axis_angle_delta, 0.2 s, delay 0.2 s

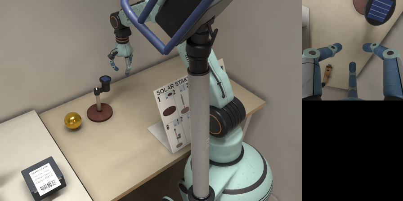R 522 -60 223, 0 1 -100, 94 -34 0, 51, tips 0 -34 146, 29 16 146, -29 17 146. Base. Camera -309 697 1020, 49 -56 -67, -75 -66 2

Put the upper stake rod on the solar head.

position: -4.1 -10.6 -1.5; rotation: -0.22 0.09 0.97 2.8; gripper: 5.2; thumb: 0.0 0.0 0.0; index: 0.0 0.1 0.1; middle: -0.1 0.1 0.1
